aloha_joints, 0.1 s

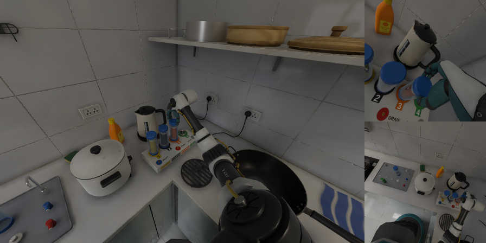R joints 39 41 84 38 -86 0, 561 -500 1001, 0 0 -100, 100 -8 0, 49, tips 14 15 124, 24 79 126, 7 80 126, -10 42 56, -22 41 51. Torso joints 347. Base. Head -45 34. Camera 73 -69 1465, 56 -59 -58, -71 -71 2
[0.684, 0.719, 1.466, 0.672, -1.493, -0.007, 0.52, 0.014, 0.015, 0.124, 0.024, 0.079, 0.126, 0.007, 0.080, 0.126, -0.010, 0.042, 0.056, -0.022, 0.041, 0.051, 0.347, 0.000, 0.000, 0.000, -0.787, 0.591]

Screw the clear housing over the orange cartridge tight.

[0.699, 0.576, 1.485, 0.235, -1.589, 0.418, 0.36, 0.016, 0.035, 0.121, 0.023, 0.068, 0.124, 0.006, 0.068, 0.123, -0.011, 0.042, 0.056, -0.021, 0.041, 0.051, 0.347, 0.000, 0.000, 0.000, -0.786, 0.592]
